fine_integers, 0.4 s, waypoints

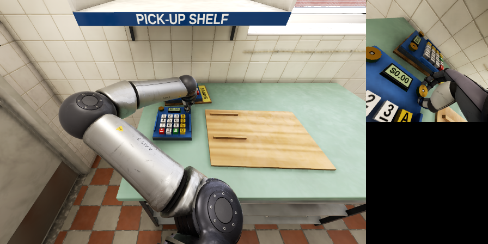R 265 -560 38, 0 -1 -100, 17 -99 1, 20, tips 8 22 103, 20 57 105, 4 53 105, -8 36 47. Base. Head -67 45. Camera 82 -77 459, 28 -65 -70, -92 -39 0
26548,-56033,3757,31234,2620,54,2005,766,2244,10328,2045,5683,10512,421,5335,10473,-815,3563,4678,0,0,0,-11684,7781

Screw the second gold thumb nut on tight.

26683,-56012,3728,31243,2700,40,3466,1275,1576,10435,2043,6209,10514,522,6244,10485,-812,3427,5264,-25,39,0,-11623,7773
